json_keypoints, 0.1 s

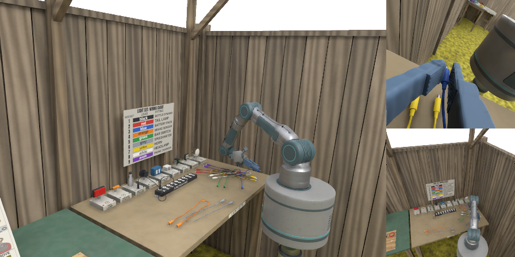R 321 -310 928, -94 -1 -35, -6 99 13, 10. Base. Camera -196 1503 1619, 48 -85 -23, -87 -50 5
{"arm": {"points": [433.1, -308.3, 970.7, 321.8, -324.7, 926.4, 319.9, -295.3, 930.3]}, "base": [0.0, 0.0, 0.000]}

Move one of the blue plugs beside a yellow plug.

{"arm": {"points": [425.2, -316.4, 958.2, 318.3, -349.7, 913.4, 312.3, -325.4, 916.6]}, "base": [0.0, -0.3, 0.000]}
